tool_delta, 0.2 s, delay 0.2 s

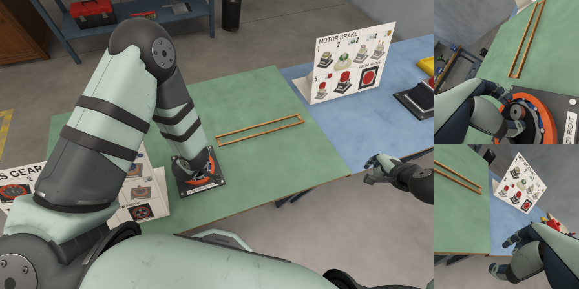R 448 545 213, 0 100 1, 38 -1 93, 20, tips 12 16 104, 13 62 105, 5 36 62, -8 34 55. L -48 630 286, 0 100 0, -20 0 -98, 38, tips 13 -14 105, 20 -64 105, 6 -64 106, -8 -34 55. Base. Head 12 60. Camera 717, 0 87 50, 100 0 0

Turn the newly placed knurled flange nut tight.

R500500500500500500501t500500500i500499500m500500500r500500500 L500500513500500500501t500501500i500501500m500500500r500500500 E500500
